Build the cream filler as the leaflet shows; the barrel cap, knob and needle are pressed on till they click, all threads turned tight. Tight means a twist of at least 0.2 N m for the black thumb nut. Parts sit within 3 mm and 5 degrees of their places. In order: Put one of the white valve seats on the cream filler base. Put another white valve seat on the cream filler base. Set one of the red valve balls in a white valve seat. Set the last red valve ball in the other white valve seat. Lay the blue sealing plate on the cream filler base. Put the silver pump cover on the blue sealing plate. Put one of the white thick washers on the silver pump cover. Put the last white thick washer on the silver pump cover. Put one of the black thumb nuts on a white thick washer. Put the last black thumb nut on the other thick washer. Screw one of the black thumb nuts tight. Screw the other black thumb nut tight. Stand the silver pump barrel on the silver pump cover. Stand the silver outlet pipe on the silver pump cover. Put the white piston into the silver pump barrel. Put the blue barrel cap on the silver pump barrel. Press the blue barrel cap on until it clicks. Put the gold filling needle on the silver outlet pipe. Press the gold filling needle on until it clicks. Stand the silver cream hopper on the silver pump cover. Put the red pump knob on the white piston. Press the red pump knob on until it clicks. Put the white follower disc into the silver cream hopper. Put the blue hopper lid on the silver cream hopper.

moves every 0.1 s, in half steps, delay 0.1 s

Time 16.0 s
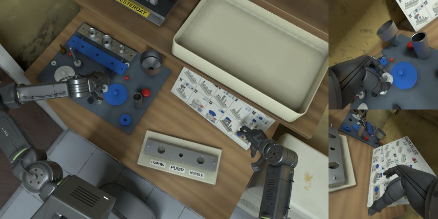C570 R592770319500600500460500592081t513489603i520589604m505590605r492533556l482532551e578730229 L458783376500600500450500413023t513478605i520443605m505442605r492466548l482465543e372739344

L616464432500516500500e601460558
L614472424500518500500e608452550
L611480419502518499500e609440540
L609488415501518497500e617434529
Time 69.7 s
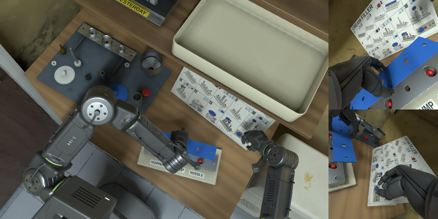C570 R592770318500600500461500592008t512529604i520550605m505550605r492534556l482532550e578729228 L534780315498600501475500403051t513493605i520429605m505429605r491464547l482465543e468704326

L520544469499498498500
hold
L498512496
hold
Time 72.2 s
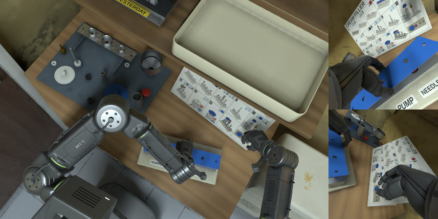C570 R592770318500600500461500592008t512529604i520550605m505550605r492534556l482532550e578729228 L536787312498600499476499403051t513493605i519429605m506429605r491464547l482465543e473709325

L497506499
L497506499
L497506499
L497506499
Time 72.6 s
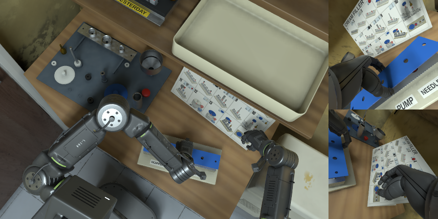C570 R592770318500600500461500592008t512529604i520550605m505550605r492534556l482532550e578729228 L536788312498600499476499403051t513493605i519429605m506429605r491464547l482465543e473711325

hold
hold
hold
hold
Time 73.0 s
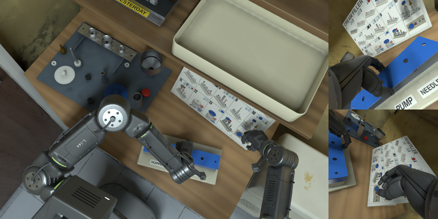C570 R592770318500600500461500592008t512529604i520550605m505550605r492534556l482532550e578729228 L536789312498600499476499403051t513493605i519429605m506429605r491464547l482465543e473711325

L497502499502502504500
L497504499
L499506498501502506500
L499504498501500506500
L497504499t500483498i500508500m499508499
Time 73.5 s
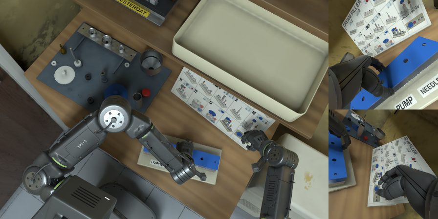C570 R592770318500600500461500592008t512529604i520550605m505550605r492534556l482532550e578729228 L536790312495600500475499403051t513493605i519429605m506429605r491464547l482465543e475712325

L497504499502500504500e506500490
hold
hold
hold
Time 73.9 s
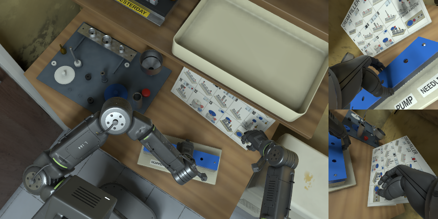C570 R592770318500600500461500592008t512529604i520550605m505550605r492534556l482532550e578729228 L536791312493600501475499403051t512492605i520429605m505429605r491464547l482465543e475712323

hold
L497504499
L497510499499500498500
L498510501
L496508502
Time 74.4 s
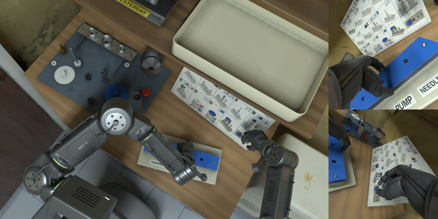C570 R592770318500600500461500592008t512529604i520550605m505550605r492534556l482532550e578729228 L536792312494600500475499403051t512492605i520429605m505429605r491464547l482465543e476712324

L498504501
L497504499
L498502496
L496502497
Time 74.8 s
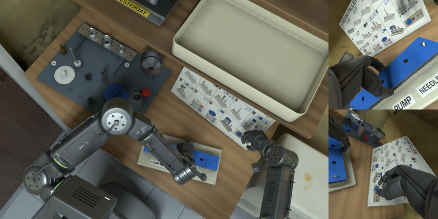C570 R592770318500600500461500592008t512529604i520550605m505550605r492534556l482532550e578729228 L537793312494600500475499403051t512492605i520429605m505429605r491464547l482465543e476713324

L495502498
L494502501
L495502503e499510507
L497502504e502514508
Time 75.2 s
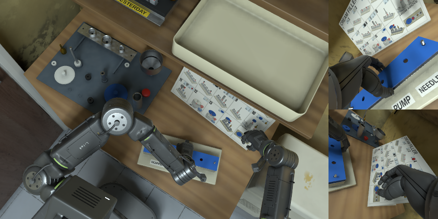C570 R592770318500600500461500592008t512529604i520550605m505550605r492534556l482532550e578729228 L536794312494600500475499403051t512492605i520429605m505429605r491464547l482465543e476713324

L500504500
hold
L498504496
L495502496
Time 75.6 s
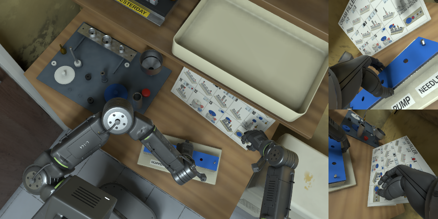C570 R592770318500600500461500592008t512529604i520550605m505550605r492534556l482532550e578729228 L537794312494600500475499403051t512493605i520429605m505429605r491464547l482465543e476715325

L495502498
L494502501
L496504502
L497508499
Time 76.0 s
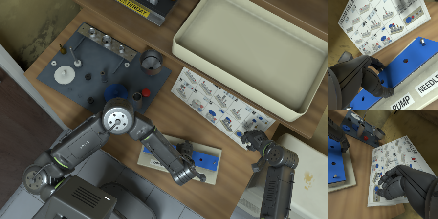C570 R592770318500600500461500592008t512529604i520550605m505550605r492534556l482532550e578729228 L536795312494600500475499403051t512493605i520429605m505429605r491464547l482465543e476715325

L497508499
L497508499
hold
L497502499
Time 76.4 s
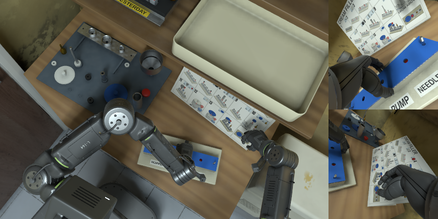C570 R592770318500600500461500592008t512529604i520550605m505550605r492534556l482532550e578729228 L536797312494600500475499403051t512492605i520429605m505429605r491464547l482465543e477716325

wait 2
Lt501492500i500504500m500504500
L497498499t500501500i500501500m500501500
L497496499i500499500m500499500
Lt500501500i500498500m500498500
L497496499t500501500i500497500m500498500
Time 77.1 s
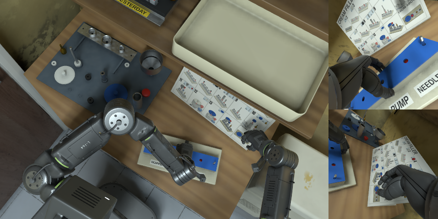C570 R592770318500600500461500592008t512529604i520550605m505550605r492534556l482532550e578729228 L536797312494600501475499403054t512495605i520428605m505427605r491464547l482465543e477716325

L496492500t500502500i500497500m500497500
L489474510t500504500i500496500m500496500r500500502l500500502
L478454523r500501503l500501503
L457444552499504498500r500502504l500502505
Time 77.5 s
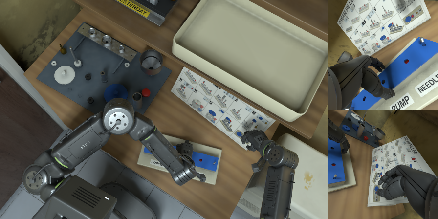C570 R592770318500600500461500592008t512529604i520550605m505550605r492534556l482532550e578729228 L536795312494600500475499403060t512497605i520424605m505424605r491465548l482465543e476715325

L435442579499506498500r500501505e418442550
L420450601499506498500l500500502e402426542
L414454611500506500500r500499503l501500501e394432540
L415460613500506500500r500500502l501500501e388452545
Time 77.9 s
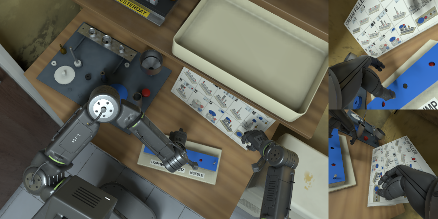C570 R592770318500600500461500592008t512529604i520550605m505550605r492534556l482532550e578729228 L526786326495600500472499404063t512499605i520423605m505423605r492466554l482467548e459703334

L416464614500506500500l501500502e382472551
L414470615500506500500e380488552
L412476616501506497500l500500501e378498548
L410482617501506497500e379506541
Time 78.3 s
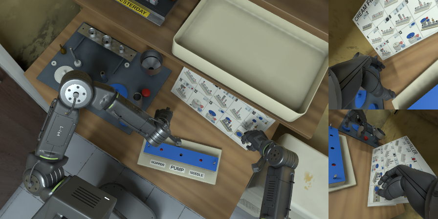C570 R592770318500600500461500592008t512529604i520550605m505550605r492534556l482532550e578729228 L512780345496600500469499405064t512499605i520423605m505423605r492466555l482467550e439700342

L409486616501506497500e377522542
L409490616500506500500t500499500i500501500e376546543
L409496616500506500500e376564543
L410502617500506500500e377582537
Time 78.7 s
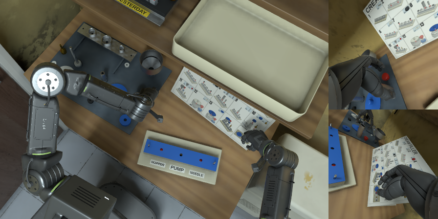C570 R592769318500600500461500592008t512529604i520550605m505550605r492534556l482532550e578729228 L498778364497600500465499406063t512499605i520423605m505423605r492466555l482467550e418705349

L410506617502506499500e384590529
L410510617502506499500m500501500e398582517
L411512619502506499500e412576508
L413514618502506499500
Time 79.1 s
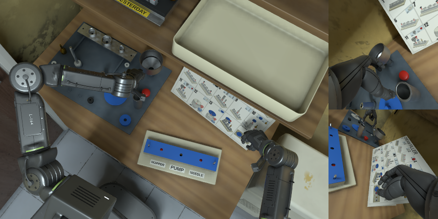C570 R592769318500600500461500592008t512529604i520550605m505550605r492534556l482532550e578729228 L483779384497600500461499408062t512498605i520423605m505423605r492466555l482467550e399719353

L416516619502506499500
L418516620501506497500
L421516621501506497500
L422518622501506497500
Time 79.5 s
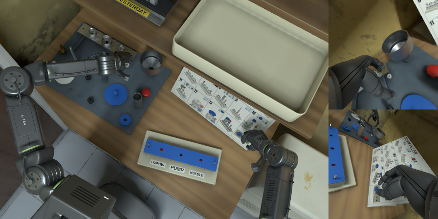C570 R592769318500600500461500592008t512529604i520550605m505550605r492534556l482532550e578729228 L470782405498600499458499409062t512498605i520423605m505424605r492466555l482467550e391727352

L425518623502506499500e511518508
L428518626502506499500
L433516626502506499500
L435520625502506499500
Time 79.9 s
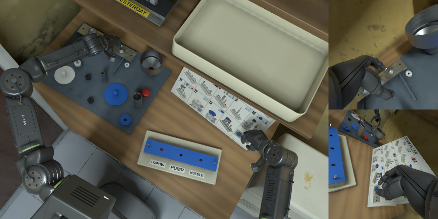C570 R591769318500600500461500592008t512529604i520550605m505550605r492534556l482532550e578729228 L457785426499600499455498411062t512498605i520423605m505424605r492466555l482467550e393731354

L441524619504506498500
L457536586
L478546548
L493536517502502499500
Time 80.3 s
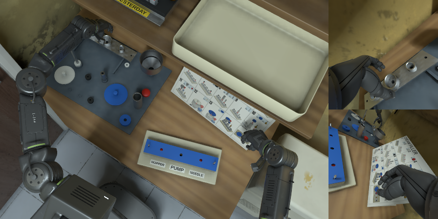C570 R592769319500600500461500592008t512529604i520550605m505550605r492534556l482532550e578729228 L447790444500600499452499412062t512498605i520423605m505424605r492466555l482467550e403738358

L501520502
hold
L503500496
hold
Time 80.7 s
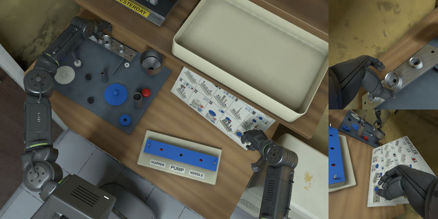C570 R591769318500600500461500592008t512529604i520550605m505550605r492534556l482532550e578729228 L447794445500600500451500413062t512498605i520423605m505424605r492466555l482467550e405740358

hold
L504514495t500498500i500501500m500501500
L506528495t501493500i500504500m500504499r500500499l500500499
L506540495t500499500i500501500m500501500r500500501l501500500
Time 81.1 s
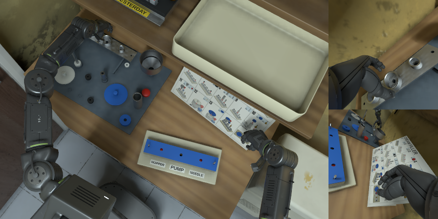C570 R592769318500600500461500592008t512529604i520550605m505550605r492534556l482532550e578729228 L448796445500600500451500413058t512496605i520425605m505425605r492466555l482467550e405741358

L503540496502498499500t500493500i500504500m500504500r500500499l500500499
L500528496t500501500i501500500m500500501r500500501l500500501
Li500499500
Lt500503500i500499500m500499500
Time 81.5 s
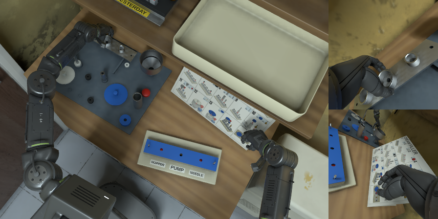C570 R592769319500600500461500592008t512529604i520550605m505550605r492534556l482532550e578729228 L448801445500600500452500412055t513494605i520426605m505426606r492466556l482467550e406743358

Lt500498500i500503500m500503500
Lt500491500i500509500m500509500
Lt500498500i500501500m500501500r500500499l500500499
Lt500492499i499504500m500504499r500500498
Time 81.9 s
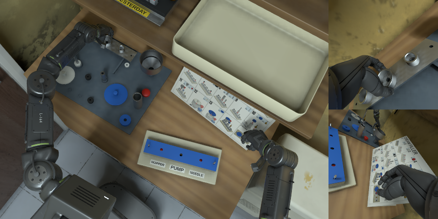C570 R592769318500600500461500592008t512529604i520550605m505550605r492534556l482532550e578729228 L448802445500600500452500412048t513491605i520430605m505430606r492466555l482467550e405744358

Lt501486498i499506499m500506498r500500497l501500498
Lt501482497i499509499m500509498l501500498
L501494497r500500498
L501482497t501482497i500510499m500511498r500500498l501500498
L500466496r500500498
L500456496r500500498l500500498e503478501
